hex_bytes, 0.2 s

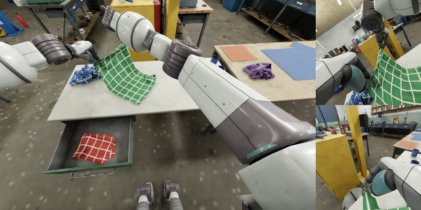R -231 387 837, -37 82 44, 81 5 59, 0, tips 22 55 153, 33 66 155, 6 61 155. L -372 384 569, -1 94 34, 1 34 -94, 0, tips 23 -53 153, 29 -68 156, 6 -62 154. Base. Camera 1444, 0 84 55, 100 0 0

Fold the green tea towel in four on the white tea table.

72386A8317DF7A97DBFFB8008008008008008008008008008BE89388E7C98037FDFFF800800800800800800800800800800800800
